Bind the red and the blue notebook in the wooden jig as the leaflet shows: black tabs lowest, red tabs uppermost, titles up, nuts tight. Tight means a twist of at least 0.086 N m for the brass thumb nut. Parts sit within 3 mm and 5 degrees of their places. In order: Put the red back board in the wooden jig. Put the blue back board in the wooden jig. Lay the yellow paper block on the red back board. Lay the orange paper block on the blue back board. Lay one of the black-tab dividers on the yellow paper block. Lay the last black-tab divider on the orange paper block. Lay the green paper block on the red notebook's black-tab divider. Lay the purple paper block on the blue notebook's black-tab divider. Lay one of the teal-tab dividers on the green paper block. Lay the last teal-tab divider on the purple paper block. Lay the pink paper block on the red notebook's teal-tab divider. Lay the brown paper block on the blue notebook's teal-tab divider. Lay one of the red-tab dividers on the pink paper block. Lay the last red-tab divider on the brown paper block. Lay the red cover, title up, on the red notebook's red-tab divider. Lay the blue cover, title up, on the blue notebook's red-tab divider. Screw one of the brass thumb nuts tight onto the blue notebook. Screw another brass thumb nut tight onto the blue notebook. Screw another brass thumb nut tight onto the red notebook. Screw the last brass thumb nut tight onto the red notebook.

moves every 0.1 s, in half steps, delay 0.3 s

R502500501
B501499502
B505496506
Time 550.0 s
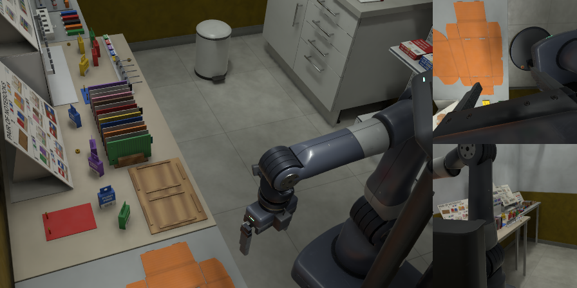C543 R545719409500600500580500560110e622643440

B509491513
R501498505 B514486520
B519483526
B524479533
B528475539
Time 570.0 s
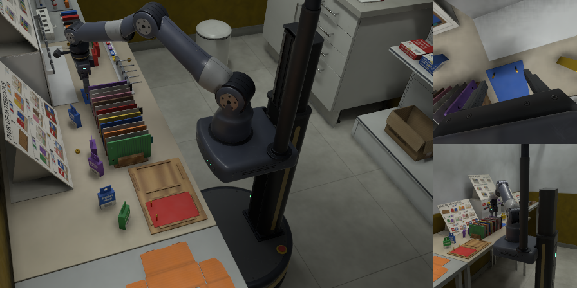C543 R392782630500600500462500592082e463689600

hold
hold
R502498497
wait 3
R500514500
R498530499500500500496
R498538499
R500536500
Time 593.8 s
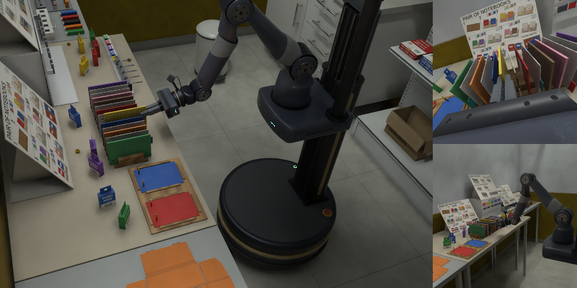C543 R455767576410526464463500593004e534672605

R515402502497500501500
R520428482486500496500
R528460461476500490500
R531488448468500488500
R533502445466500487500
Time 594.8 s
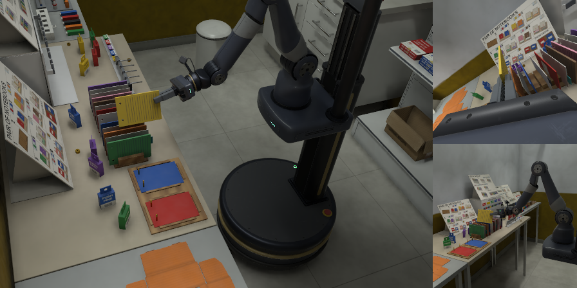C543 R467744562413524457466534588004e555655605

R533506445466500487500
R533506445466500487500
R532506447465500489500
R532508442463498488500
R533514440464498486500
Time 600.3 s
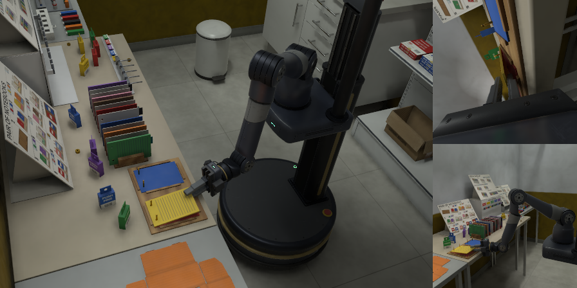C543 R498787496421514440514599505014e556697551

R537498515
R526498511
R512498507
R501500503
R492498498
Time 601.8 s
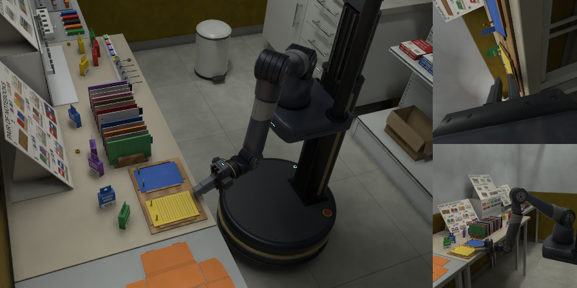C543 R507785500421515440512599509014e561693551

R474482545532498517500
R466490550532498517500
R463496555533498515500
R462496556533498515500
R463494555532498517500
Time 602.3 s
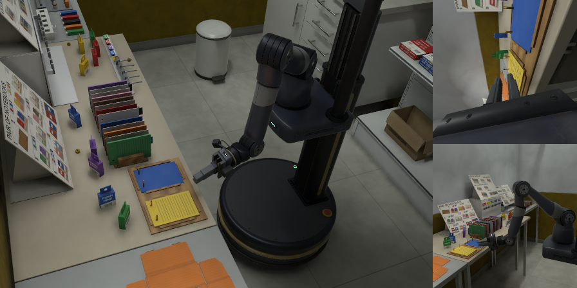C543 R503779509420520444497593537014e559684558

R463494555532498517500
R463494555533498515500
R463494555533498515500
R462494556533498515500
R462494556532496517500
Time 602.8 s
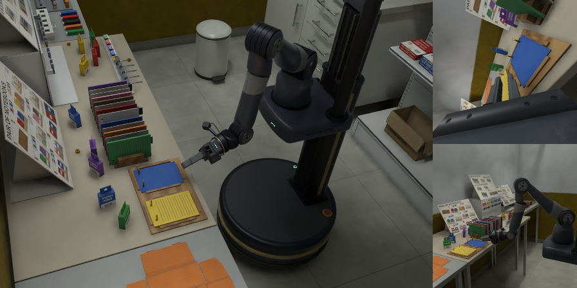C543 R493778522418524448485578561014e552681565

R463494555532496517500
R462494556532498517500
R463494555533498515500
R463494555533498515500
R462492556532498517500
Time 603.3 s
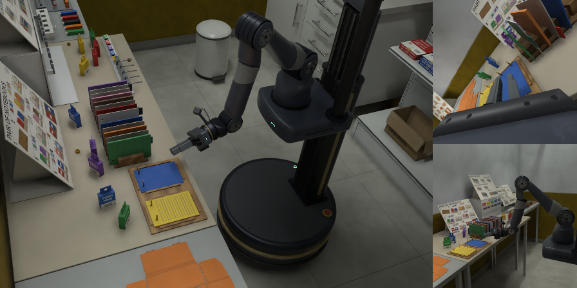C543 R482776538415526454471549582014e544678576

R462492556532498517500
R464494553530498516500
R465494551530498516500
R469494544527498514500
R478494533520500509500
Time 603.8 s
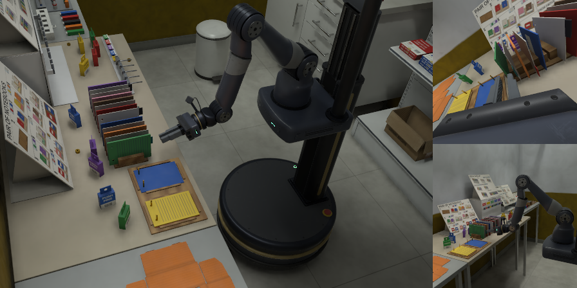C543 R471775553412526461464518592014e538677585

R488496521513500505500
hold
hold
hold
R501498503
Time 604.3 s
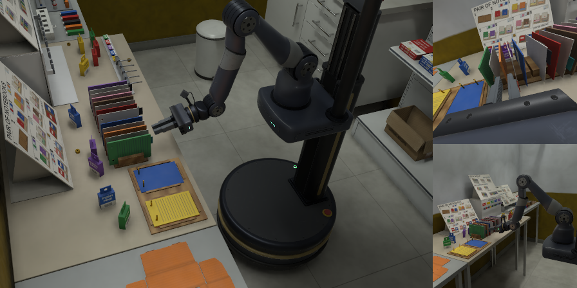C543 R466774560410526464463499593014e535677590

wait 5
R502500501
hold
hold
R500498500
hold
R500500500
R489500496
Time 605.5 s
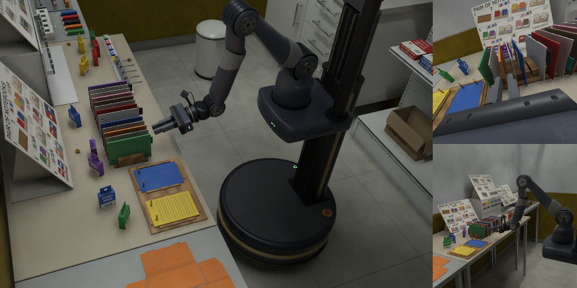C543 R466774560410526464463500593014e535677590

R477498491
R469498489
R465498489497500501500
R468498488
R476500490
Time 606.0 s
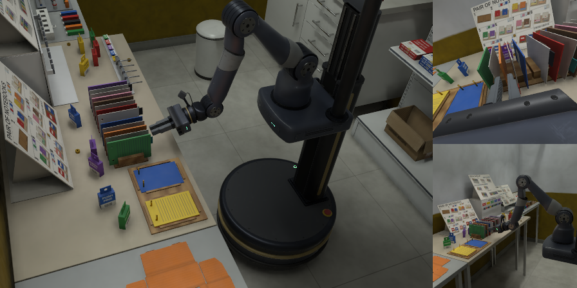C543 R462774558410526464463500593014e534678590

R487498495
hold
hold
R502498504500500500486
hold
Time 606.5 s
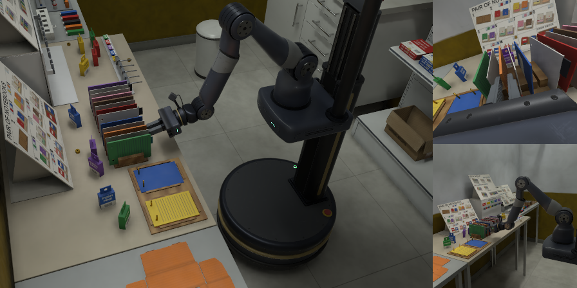C543 R456774556410525464463501593014e532680590

hold
hold
hold
hold
R513482505
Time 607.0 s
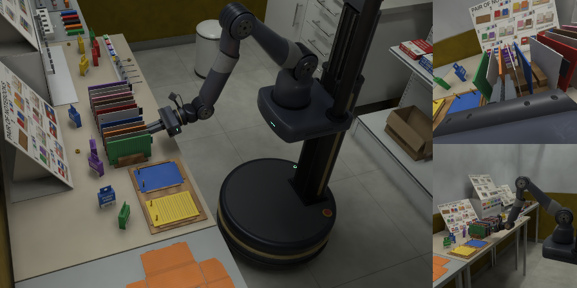C543 R456774556410525464463501593004e533680590

R526468511
R536458514
R535454516
R528438512
R521420508
R517406507
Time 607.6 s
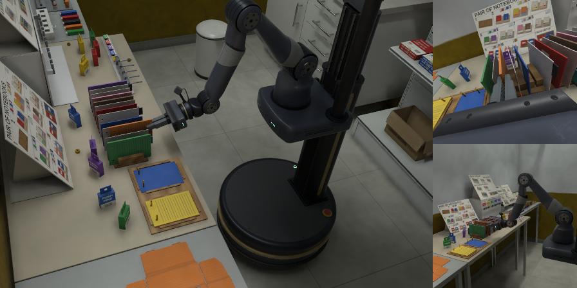C543 R462767558410525464463501593004e539672593

R514404504498500499500
R515432495484500495500
R516468484471500490500
R518494478466500487500
R517504475466500487500
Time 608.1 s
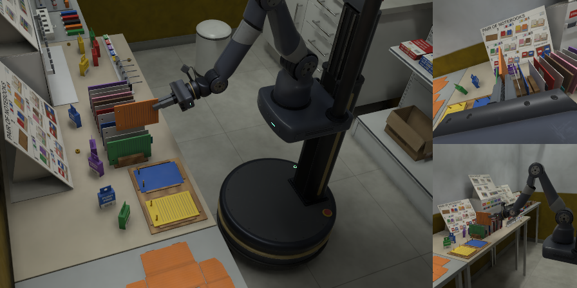C543 R467745559411525463463505593004e556656601

R516508477466500487500
R518508478464500486500
R518506478463500488500
R518506478465500489500
R518508478466500487500
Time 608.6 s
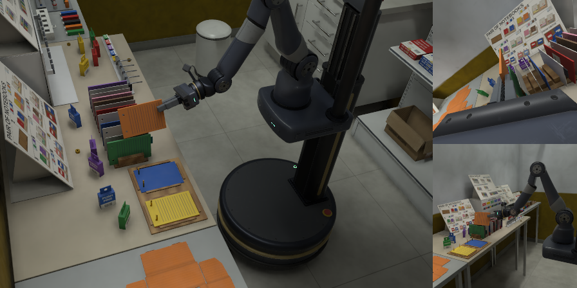C543 R471745553414524456466536587004e556656600

R518508478466498487500
R517506480466498487500
R517506480464500486500
R518506478464500486500
R517506480465500489500
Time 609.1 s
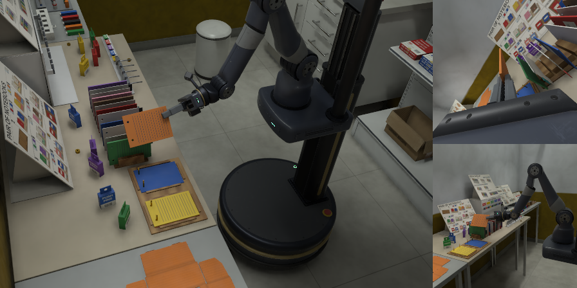C543 R475747547417519448472566570004e554659596

R517508480465500489500
R515508479466500487500
R515516479466500487500
R515526479466500487500
R515544479464500486500
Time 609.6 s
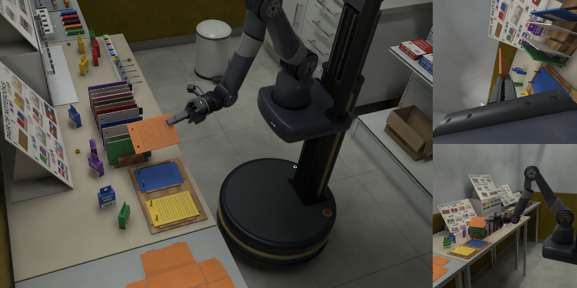C543 R480750540419511443483590541004e550664590

R515560479466500487500
R512578479469500489500
R509584485473500491500
R509574489479500492500
R506550494485500494500
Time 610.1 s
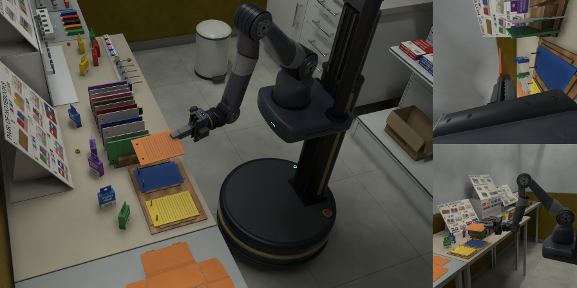C543 R484762534420504441495599514004e544674581

R504524498
hold
R502498501
hold
hold
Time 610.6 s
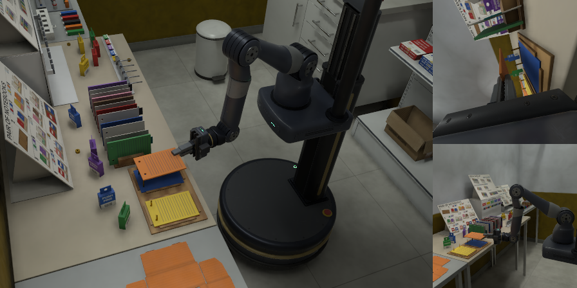C543 R485776532420500440500600500004e536692570

R501498503
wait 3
R498516503499506502500
R495532504499510502500
R496536502
R499528502500504500500
R501522503499502497500
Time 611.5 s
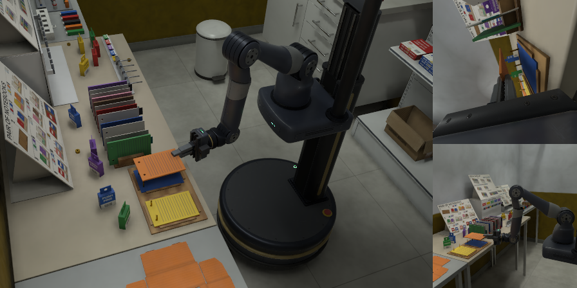C543 R485780532418500443500600500004e536696568

R502516501500500496500
R501510503503500490500
R499508502506500485500
R499504502507500483500
R499502502505500487500
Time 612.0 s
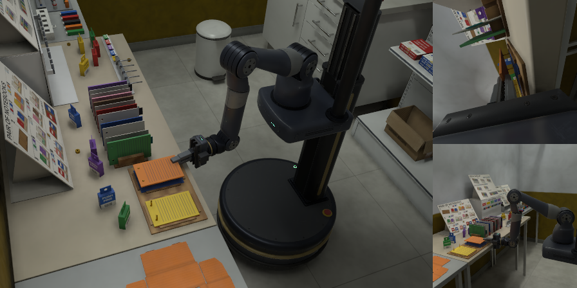C543 R484786532417502444502600500004e535700566

R501500503502500492500
hold
hold
hold
hold
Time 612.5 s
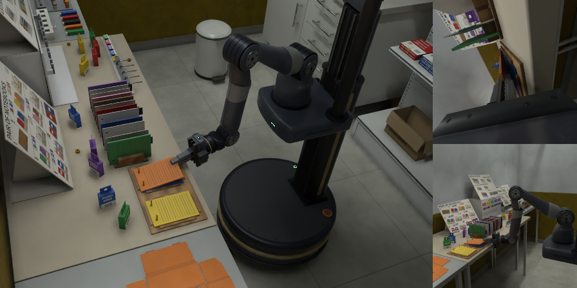C543 R484787532418514445514599505004e537694568

R502498501500500500510
hold
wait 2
R509498505
R522498510
R531498514
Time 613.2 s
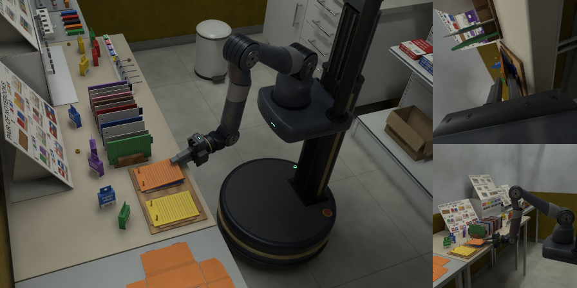C543 R484787531418514445514599505014e537694568

R533498515
R525498513
R512498507
R501498503
R494498499
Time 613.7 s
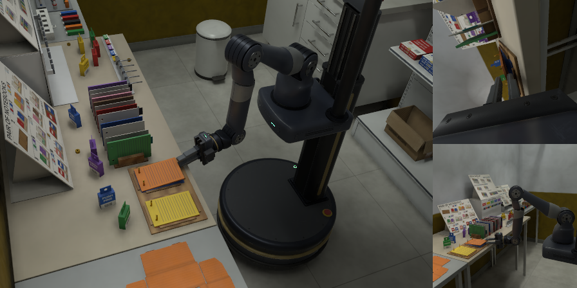C543 R491787534418515445514599505014e538694567

R489498496
R488498497
R491498499
hold
R509496505
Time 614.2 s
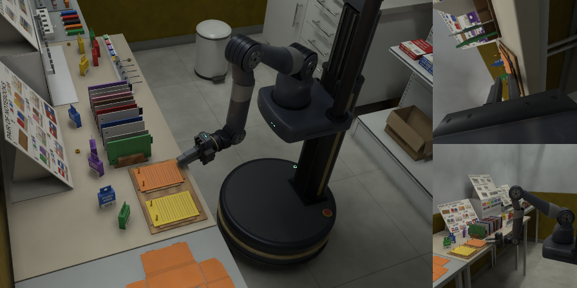C543 R489787534418514445514599505014e538694567

R523492512503500502500
R529480515510498506500
R520464514522498510500
R504462521530496513500
R490472529531496514500
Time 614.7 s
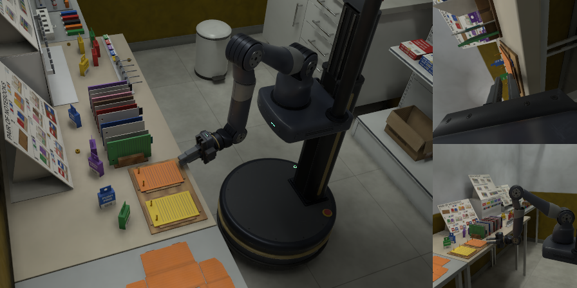C543 R492785535418515445512599509014e540692567

R479482536531496514500
R472490539533496515500
R467494543532496517500
R467496543532496517500
R467494543531498514500
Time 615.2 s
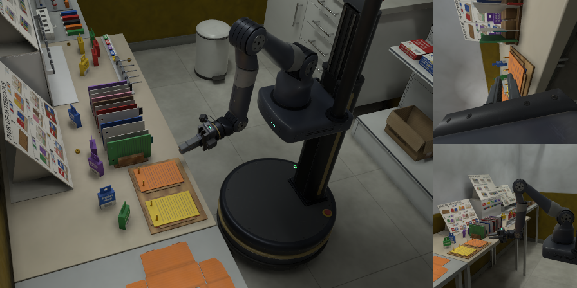C543 R489779543417520447498593537014e539682576

R467494543531498514500
R469496544533496515500
R466496545533496515500
R467494543533496515500
R467494543533496515500
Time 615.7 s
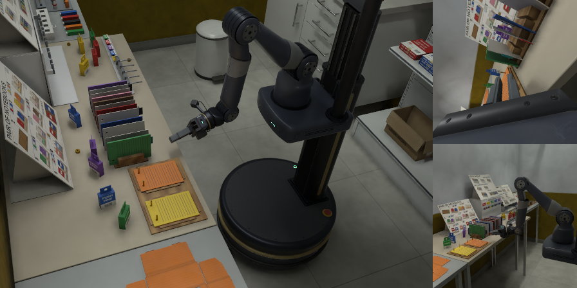C543 R480778554416523451484576563014e534680586

R466494545533498515500
R467494543531498514500
R467494543531496514500
R467494543533496515500
R467494543533496515500
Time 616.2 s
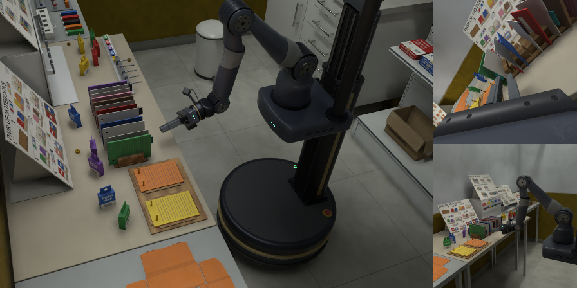C543 R471777565414525456474552581014e532678594

R468494542532498517500
R469494544530498516500
R471494541530496513500
R474494536526498511500
R480496526520498509500
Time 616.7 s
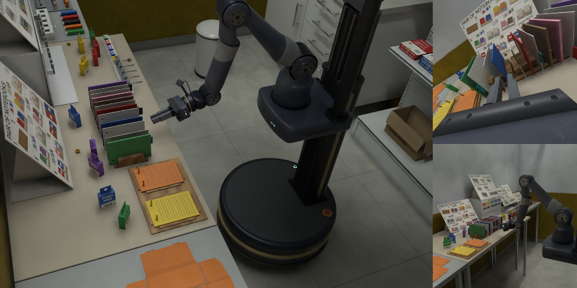C543 R461775577411526461465518592014e529677605

R488496516513500505500
R498498508505500503500
R502498501
hold
hold
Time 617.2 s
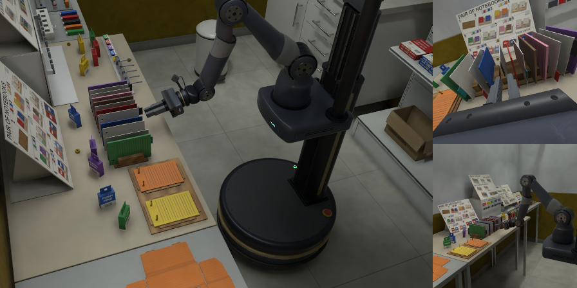C543 R456774583410525464463500593014e528677609

hold
R489498496
R475498492
R465500489
R465500489
R468498488
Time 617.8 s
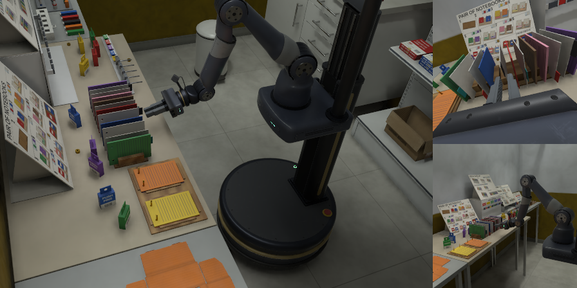C543 R454774582410525464463501593014e527678608

R476498490
R487498495
R497498501
hold
R501498503500500500486
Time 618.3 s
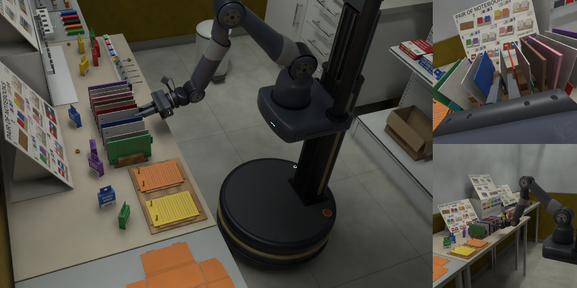C543 R446775579410525464463501593014e526680607

hold
hold
hold
R502498501
hold
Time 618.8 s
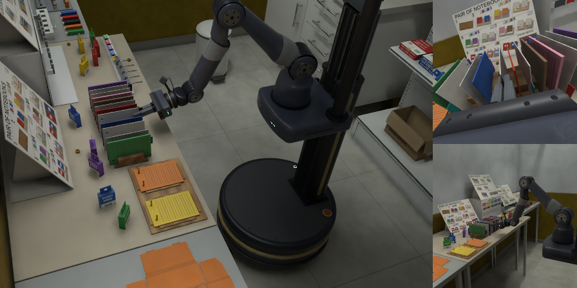C543 R446775579410525464463501593002e526680607

hold
R515482506
R528466512
R536458514
R534456513
R528438512
R520422509
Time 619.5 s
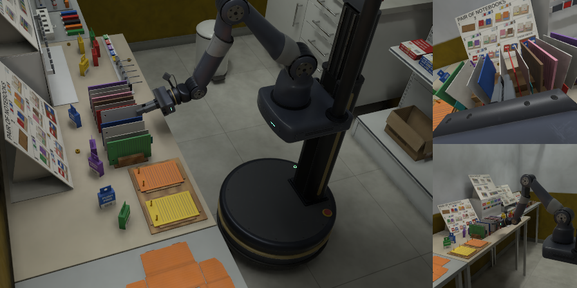C543 R449770581410525464463501593001e529676608

R517406507
R515400502498500499500
R522430478487500495500
R530464453474500489500
R534490439468500488500
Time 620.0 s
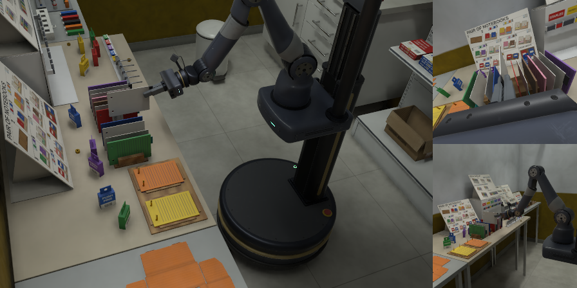C543 R456748583410525464463501593001e548658613

R536500435466500487500
R534506434464500486500
R534506434463500488500
R535506437465500489500
R537506438466500487500
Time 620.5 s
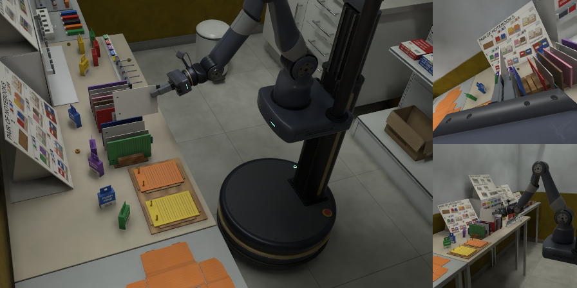C543 R464743569413525458465528589001e554655609

R536506435464498486500
R535506437466498487500
R535506437466500487500
R536504435464500486500
R534508434464500486500
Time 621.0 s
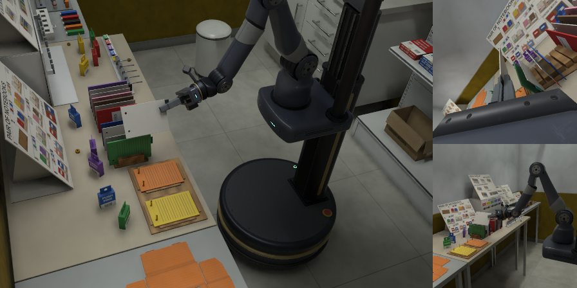C543 R473746551416520450470560574001e555657600

R534514434466500487500
R535524433465500489500
R536536428465498489500
R533548424466498487500
R533558424466500487500
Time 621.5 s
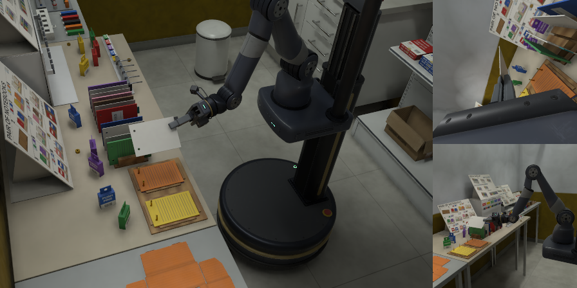C543 R484750531418513444481586547001e555663585

R533562424468500488500
R533564424468500488500
R535562425468500488500
R532556431469500489500
R524542447476498490500
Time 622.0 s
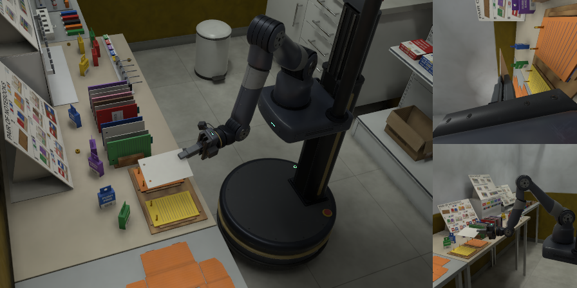C543 R492764512419506441491597521001e553677568

R518530466483498493500
R510514483
R503504495498500499500
hold
R501498503
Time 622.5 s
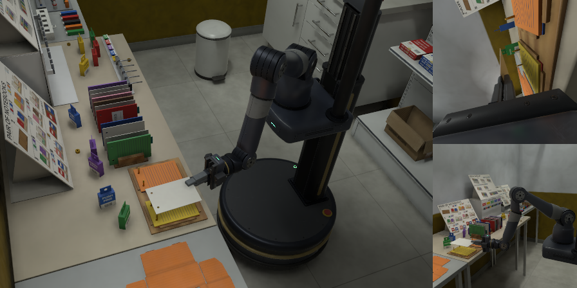C543 R499776497420500440500600499001e557694552

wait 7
R498516503499504502500
R498534503499508502500
R499538502499506502500
R501528503500504500500
R501522503
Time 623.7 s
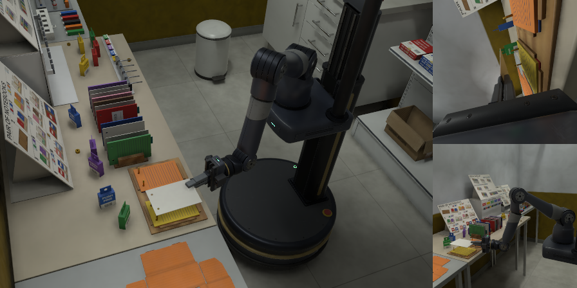C543 R499778497419499441500600499001e557696551

R502518501499500497500
R499510502502500492500
R499504502506500485500
R498500503507500483500
R500504504507500483500
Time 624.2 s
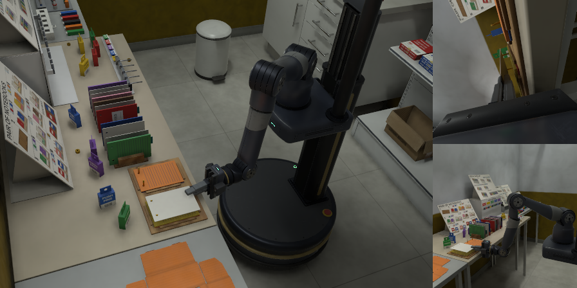C543 R498786497417501444501600499001e557703548

R501508503505500487500
hold
hold
R501498503
hold
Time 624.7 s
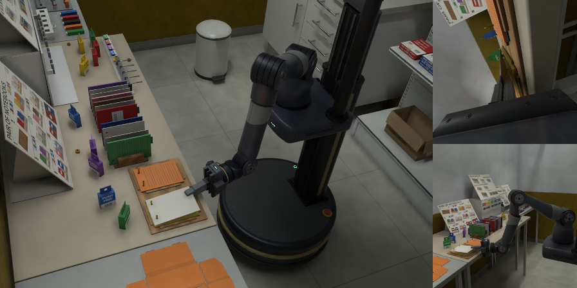C543 R498787497418512444512599504001e557698550

hold
R501498503500500500513
hold
hold
hold
R509498505
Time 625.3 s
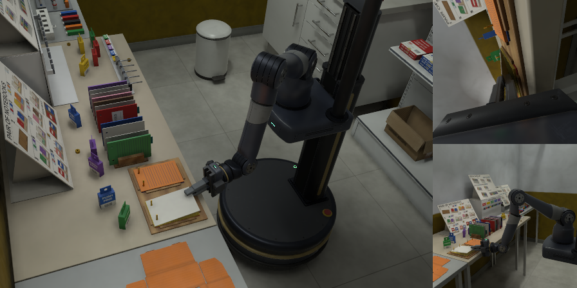C543 R498787497418513444513599504014e557698550

R528498512
R541498517
R546498520
R542488520503500502500
R532472517512498507500
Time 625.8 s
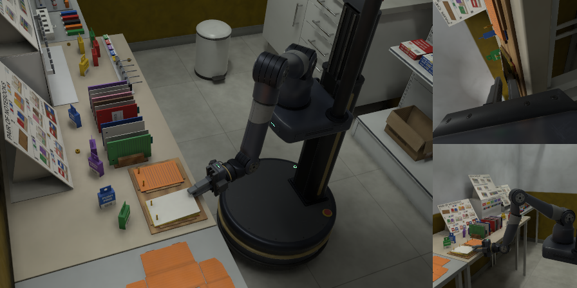C543 R503787499418513444513599504014e560697549

R518462525522498510500
R496462542530498513500
R473472565533498515500
R455484585533496515500
R446492596531496514500
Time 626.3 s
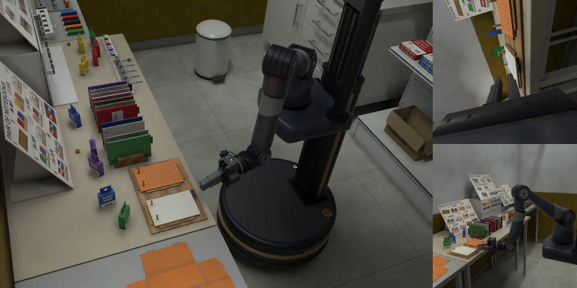C543 R510781504418515445507598516014e565691550

R444496599530498516500
R443496601530498516500
R443496596530496513500
R441496600530498513500
R444496599531498514500
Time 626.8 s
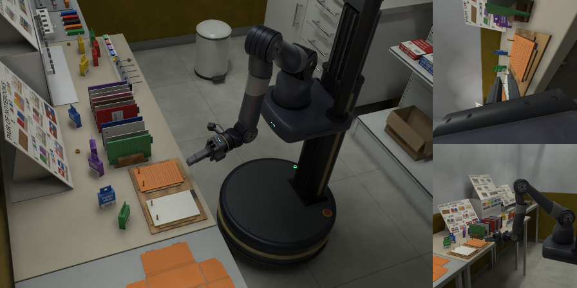C543 R497778527417519448492589545014e552683563

R445496597531496514500
R445496597530496513500
R444494599530498513500
R444494599531498514500
R442496598531498514500
